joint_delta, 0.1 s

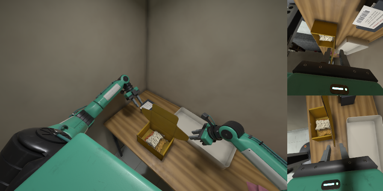R joints 48 34 -65 105 68 -66 -22, 543 -33 237, 9 53 -84, 99 -14 1, 30. L joints 30 39 -14 73 86 -101 -91, 595 368 228, -10 -70 -71, 99 -15 1, 30. Torso joints 845. Base. Camera 127 44 842, 63 38 -68, 52 -85 0

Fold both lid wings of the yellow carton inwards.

R498493497496493502503500 L495497499503498505500500 B500500500
